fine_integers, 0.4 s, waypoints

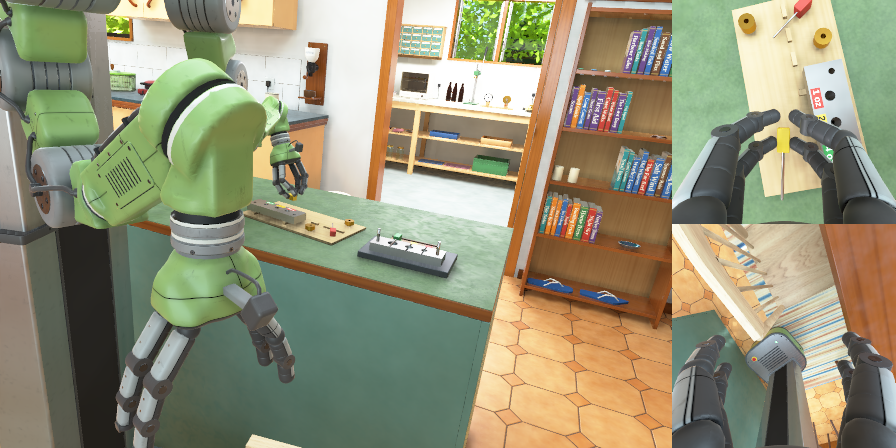R 328 -371 167, 2 -1 -100, -62 -79 -1, 126, tips 18 -74 147, 18 74 147, -18 74 147, -18 -74 147. L 174 650 74, 36 -21 -91, -62 -78 -6, 8, tips 18 12 147, 18 -12 146, -18 -15 148, -18 14 147. Base. Camera 472 -724 474, -11 94 -33, 99 14 8
32768,-37126,16661,-29666,10267,-351,12610,1842,-7382,14668,1842,7364,14674,-1842,7364,14674,-1842,-7364,14674,17367,64959,7444,28165,-10073,6410,844,1842,1229,14662,1842,-1216,14627,-1842,-1488,14779,-1842,1412,14741,0,0,0

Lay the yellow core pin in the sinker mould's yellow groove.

32775,-37118,16659,-29652,10266,-353,12610,1842,-7381,14668,1842,7362,14674,-1842,7362,14674,-1842,-7362,14674,17359,64950,7665,28104,-10055,6433,873,1842,1236,14696,1842,-1193,14653,-1842,-829,14597,-1842,862,14592,3,-7,-2
